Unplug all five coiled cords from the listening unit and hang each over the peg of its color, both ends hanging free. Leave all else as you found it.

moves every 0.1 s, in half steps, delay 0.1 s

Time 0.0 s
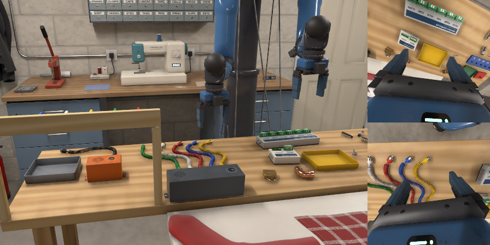C520 R528602529500600500594500534094e545558606 L609571516500600500594500534094e631536589

hold
B500498500
B499493500
B497486500
B496478500
B496471500
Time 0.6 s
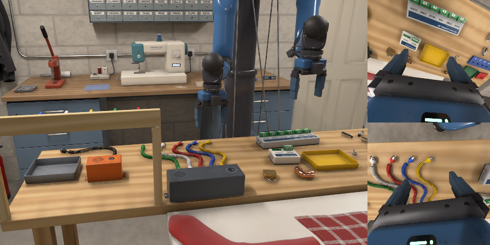C520 R525602528499600500594501534094e542558605 L606571516500600500594500534094e628536589

B495466500
B493462500
B493457500
B493455500
B492453501
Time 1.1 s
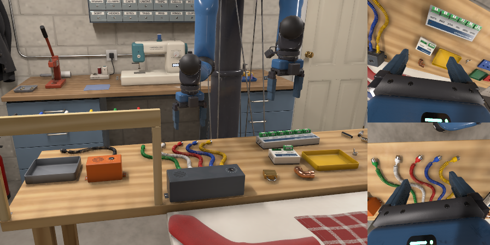C520 R503602524500600500594500534094e522558602 L584571512500600500594500534094e608536585

B492452501
B493452500
B493455500
B493457500
B493461500
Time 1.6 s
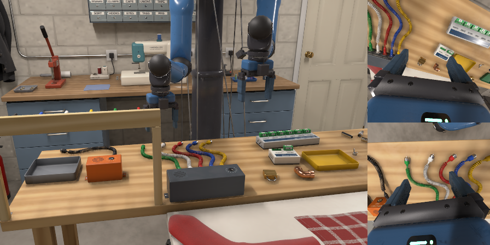C520 R477602519500600500594500534094e497558597 L558571507500600500594500534094e582536581

B494466500
B495471500
B497477500
B498484500
B498491500
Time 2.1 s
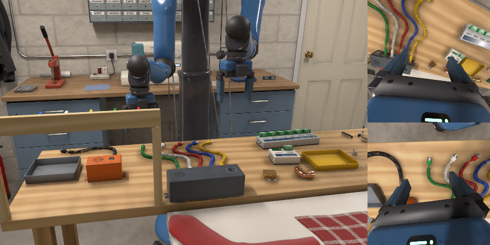C520 R461602517500600500594500534094e479558593 L542571504500600500594500534094e565536577

L506500501
hold
hold
R501498502
hold
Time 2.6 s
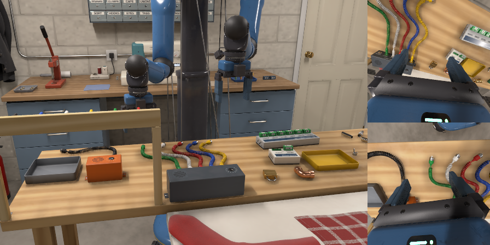C520 R460602517500600500594500534094e477558593 L541571504500600500594500534094e562536577

hold
hold
hold
hold
R536496484494502499460 L538498490490500497500
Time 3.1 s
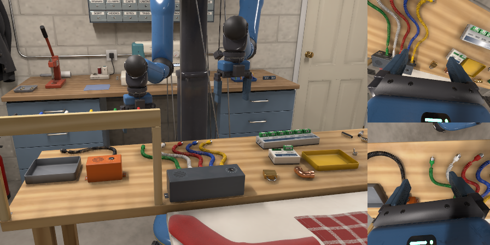C520 R460602516500600500594500534094e477558593 L541571504500600500594500534094e562536577

R571492464490504497460 L573500480482500494500
R588490453489506496460 L592500478482500494500
R594490451488506497500 L599500480486500496500
R597490448488506497460 L602500480492500496500
R597490448486506496461 L600500484
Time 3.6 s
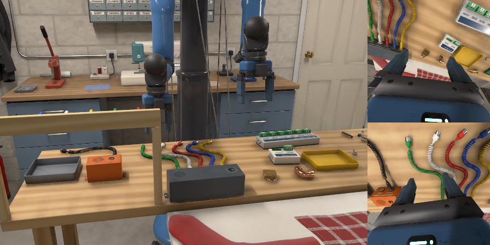C520 R480600506501600491596501530058e478558590 L562571499504599487594500534094e570540580

R595490450486506496500 L598500488
R595490450488506494500 L598500491
R595490450488506494500 L597498494
R596492447486506496500 L597498497
R594496445486506496500 L581500499
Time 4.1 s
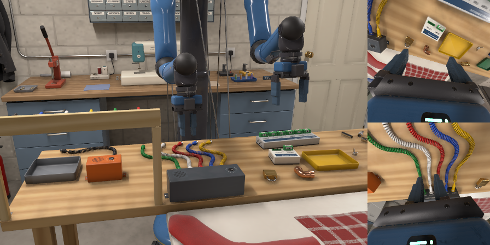C520 R506598492504598479597501524027e482557581 L589571496505599487594500533094e581540579

R592502442486506496500 L561500503
R587510439486506496500 L532500502
R580516439486504496500
R565518446492502496500
R546516458496502498500 L497498500
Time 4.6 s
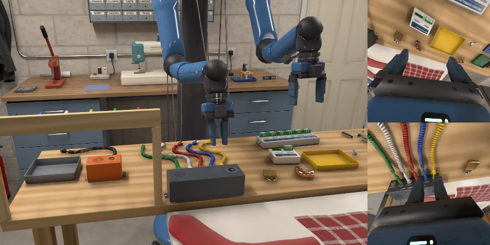C520 R530601476506595468598501519027e492552568 L601571497505599487594500534094e587539579

R525510477
R509502493
hold
R498498501
hold
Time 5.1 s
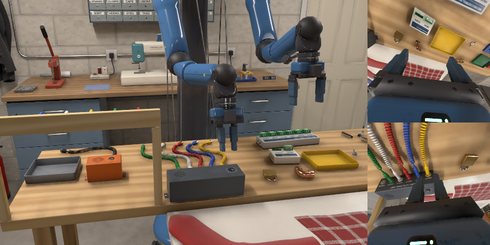C520 R535602472506594467598500518027e496549563 L601571496505599487594500534094e587539579

hold
hold
R497500500
hold
hold
hold
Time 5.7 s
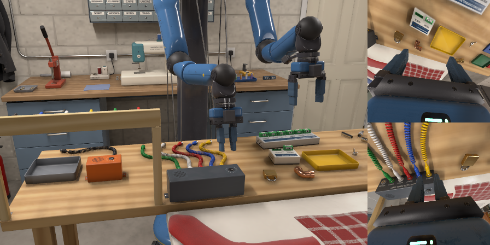C520 R535602472506594467598500518027e495549563 L600571496505599487594500534094e587539579

R498530491
R498560481
R498566478499500498500
R501556479
R500544484
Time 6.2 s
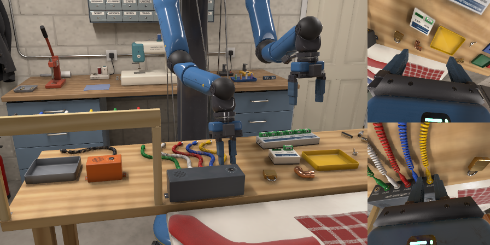C520 R534614468506594467598500518027e496548560 L600571496505599487594500534094e587539579

R501530489498498501500
R500516497
hold
hold
R500498500500500500473
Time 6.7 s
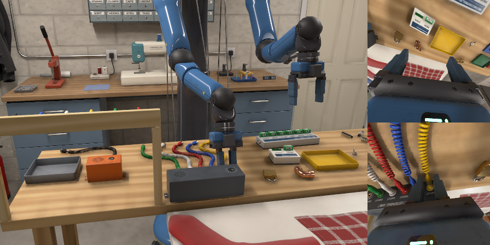C520 R535620466506594466598500519027e498546556 L600571496505599487594500534094e587539579

hold
hold
hold
hold
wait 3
R497500515
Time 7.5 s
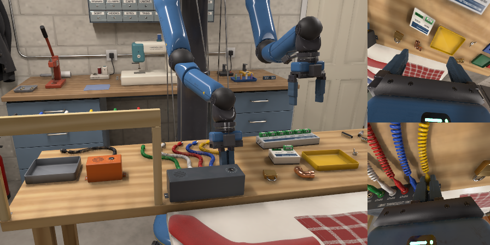C520 R535620466506594466598500519011e498546556 L600571496505599487594500534094e587539579

R495500532
R491500553
R493500565503500500500
R508504568511500501500
R528506554515500503500
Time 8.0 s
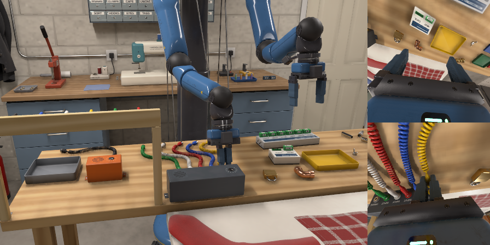C520 R533620474506594466598500519011e494550565 L601571496505599487594500534094e587539579

R538510541518500503500
R540512534517500502500
R535510531514500502500
R526506526511500501515
R514502517
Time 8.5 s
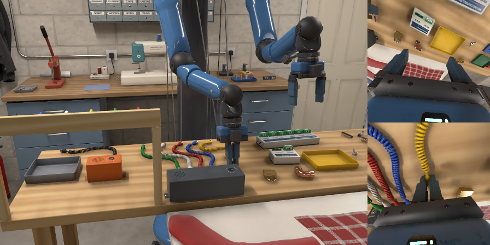C520 R542622486504598480598500519011e498550565 L601571496505599487594500534094e587539579

R505498509503500500500
R500498503
hold
hold
hold
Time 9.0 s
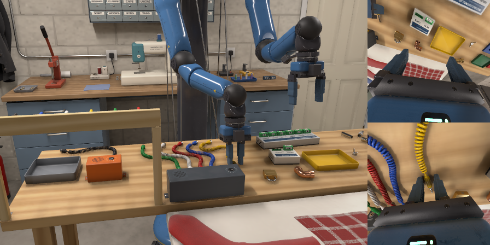C520 R544623489503598483598500519026e500549564 L600571497505599487594500534094e587539579

hold
hold
hold
hold
hold
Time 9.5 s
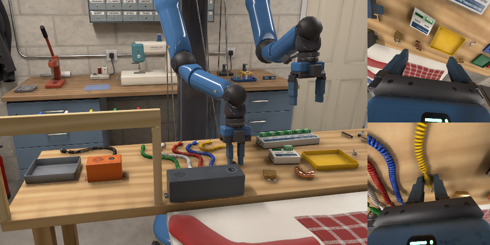C520 R544623488503598483598500519026e500549564 L600571496505599487594500534094e587539579

R500498500
hold
hold
hold
R501468502494500499500
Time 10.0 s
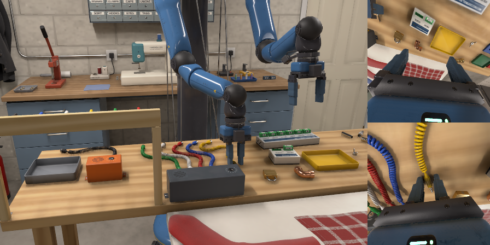C520 R544623488503598483598500519026e500549564 L600571496505599487594500534094e587539579

R498440497492500499500
R479436481490500497500
R459446458489500499500
R441468442489500499500
R435490431488500497500
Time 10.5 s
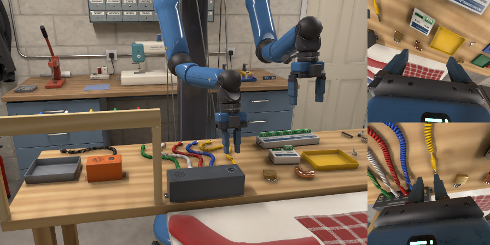C520 R538609482505597474598500519026e496551567 L601571497505599487594500534094e587539579

R439508433488500497500
R450520440489500499500
R472534456
R493542472
R500538484
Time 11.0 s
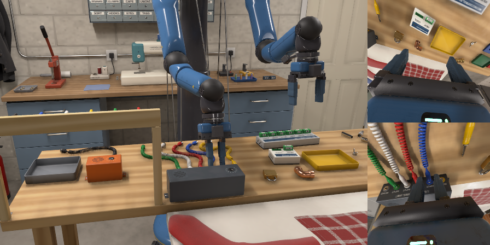C520 R526614467507594467598500519026e493549561 L600571496505599487594500534094e587539579

R503528490
R502514496
R502504499
hold
R500500503500500500474
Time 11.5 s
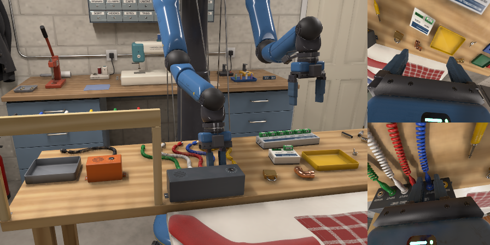C520 R526620464507594466598500519026e494547557 L600571496505599487594500534094e587539579

hold
hold
hold
hold
hold
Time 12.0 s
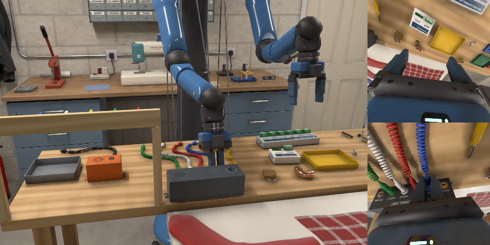C520 R526620465506594466598500519012e494547557 L600571496505599487594500534094e587539579

hold
hold
R498498514
R496498527
R492498545
R492498557
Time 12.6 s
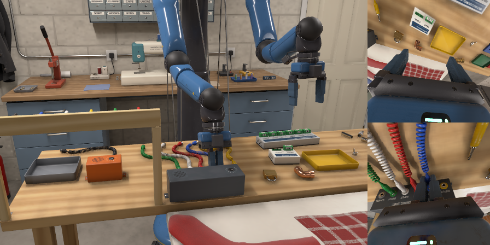C520 R526620466507594466598500519011e493548560 L601571496505599487594500534094e587539579

R501502563508500501500
R515506554515500503500
R526508543517500505500
R532512534518500503500
R528512526517500502500
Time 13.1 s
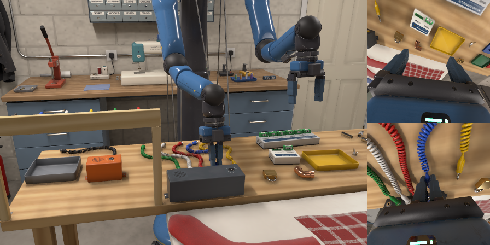C520 R528620481505596474598500519011e492551567 L600570497505599487594500534094e587539579

R522508521511500501515
R511502517506500501500
R503498508
R500498503
hold
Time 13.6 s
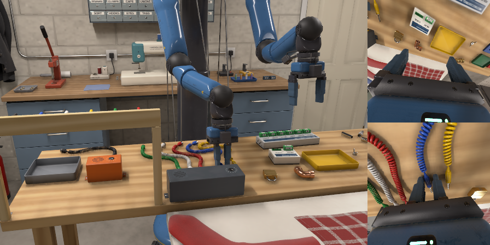C520 R533623485503598482598500519026e495550565 L600571496505599487594500534094e587539579

hold
hold
hold
R498470501497500500500
R496442498492500499500
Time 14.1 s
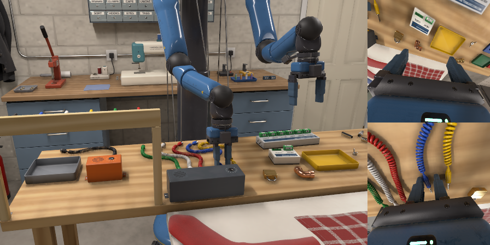C520 R533623485503598482598500519026e495550565 L601571496505599487594500534094e587539579

R483434482489500499500
R469442464489500499500
R451466445488500497500
R442492434488500497500
R446512436489500499500
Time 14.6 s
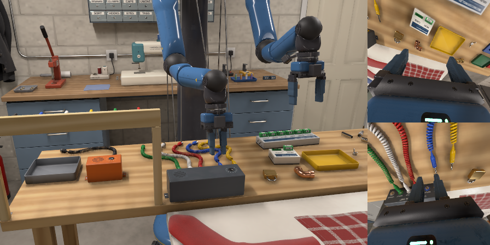C520 R526608478505596473598500519026e491552567 L601571497505599487594500534094e587539579

R460522443490500497500
R479534461
R494540477497500500500
R503536488
R503526490498500501500
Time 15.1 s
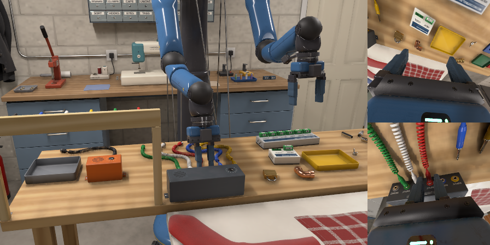C520 R517616464507594467598499519026e490549559 L600571496505599487594500534094e587539579

hold
R500504500
hold
R501500502500500500474
R500498500
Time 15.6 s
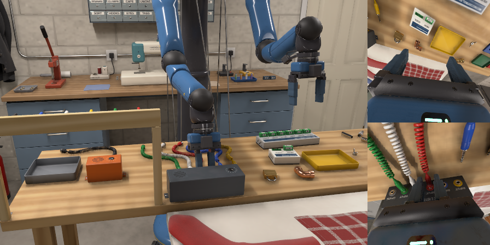C520 R517620463506594466598500519026e491548558 L600571496505599487594500534094e587539579

R500498500
hold
hold
hold
hold
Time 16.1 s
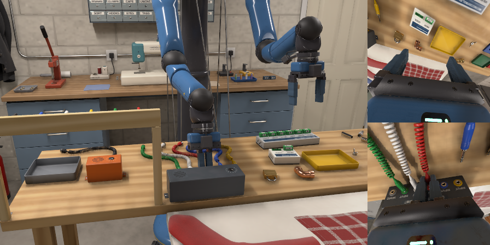C520 R517620463506594466598500519011e491548557 L600571496505599487594500534094e587539579

hold
hold
hold
R502500499
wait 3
R498500514
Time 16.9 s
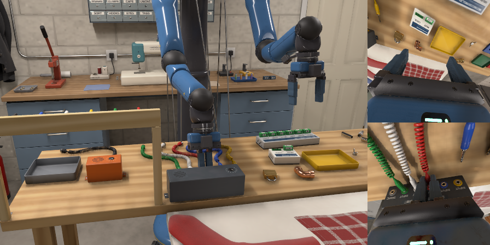C520 R517619463506594466598500519011e491548557 L600571497505599487594500534094e587539579

R496502531
R493502549
R493502565
R504508569515498503500
R519510556521498504500
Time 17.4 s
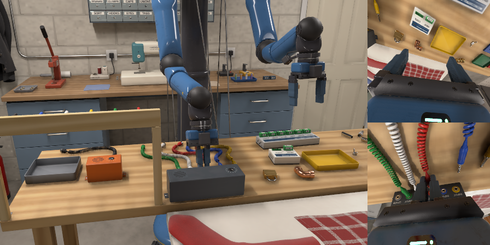C520 R516620472506594467598500519011e488552566 L600571496505599487594500534094e587539579

R524512540524500504500
R522514528521500504515
R513508513512500503500
hold
hold
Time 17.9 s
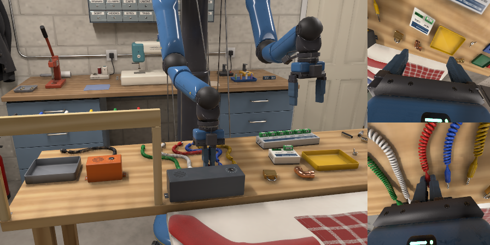C520 R521623480503598483598501519011e491551565 L601571496505599487594500534094e587539579

hold
R500498503
hold
hold
hold
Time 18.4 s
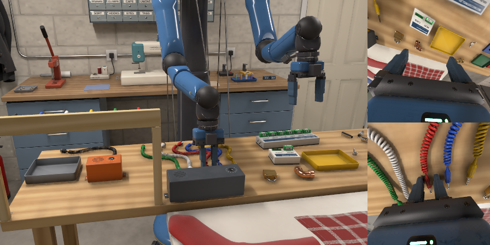C520 R521622481503598483598500519026e491551564 L600571497505599487594500534094e587539579

hold
hold
hold
hold
hold
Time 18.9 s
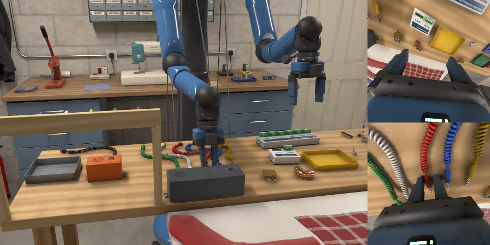C520 R521623481503598483598500519026e491551564 L600571497505599487594500534094e587539579

R498500501
hold
hold
hold
R500466500496500498500
R496434495490500497500
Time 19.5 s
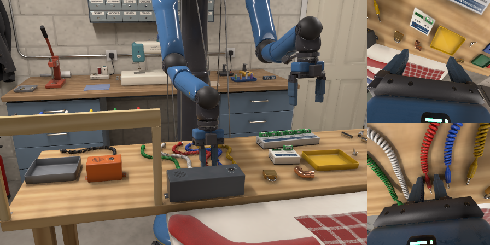C520 R521623481503598483598500519026e491551565 L600571496505599487594500534094e587539579

R478432472486500498500
R457450450485500497500
R446478433485500497500
R447506430486500498500
R465532443490500497500
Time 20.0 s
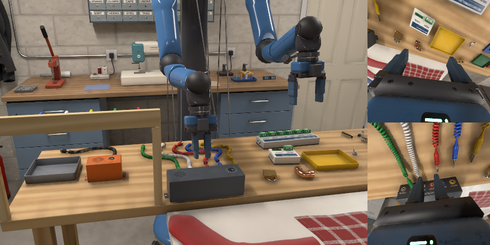C520 R513609471506595471598500519026e488551565 L601571497505599487594500534094e587539579

R486546463494500499500
R499542480
R503530490
R502516496
hold
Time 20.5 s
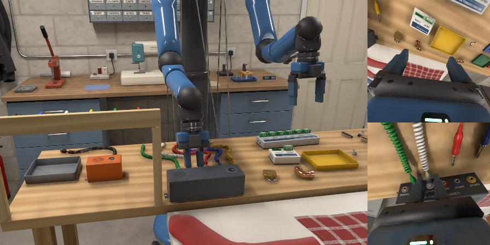C520 R509619461506594467598500519026e487548558 L600571496505599487594500534094e587539579

hold
R500500500500500500474
hold
hold
hold
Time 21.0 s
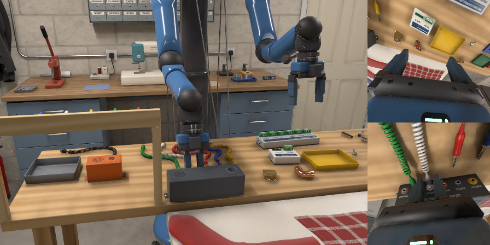C520 R509620461506594466598500519026e487548557 L600571496505599487594500534094e587539579

hold
hold
hold
hold
R498498514
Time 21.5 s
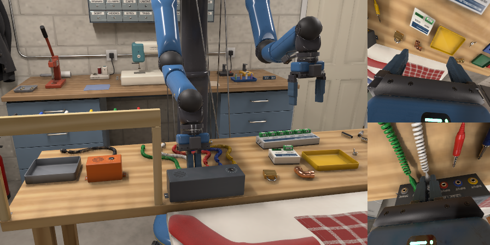C520 R509620461506594466598500519011e487548557 L600571496505599487594500534094e587539579

R496498527
R492498542
R491498553
R495502558511500501500
R500506548518500503500
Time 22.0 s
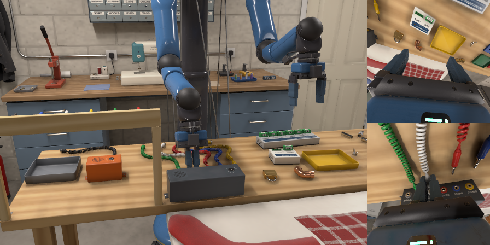C520 R507620469506594467598500519011e486552565 L601571496505599487594500534094e587539579

R506512533521500504500
R510516523524500504515
R506512511515500503500
R502504503506500501500
hold
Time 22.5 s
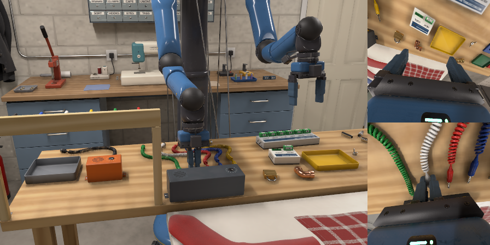C520 R509623476503598482598500519011e487551563 L601571496505599487594500534094e587539579

hold
hold
hold
hold
hold
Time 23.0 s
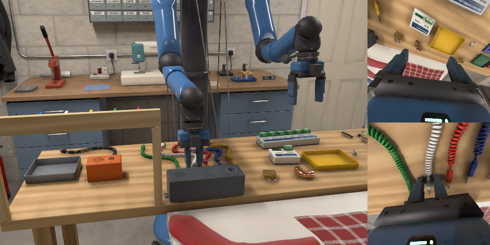C520 R509622477503598483598500519026e487551563 L600571497505599487594500534094e587539579

hold
hold
R500498500
hold
R500500500
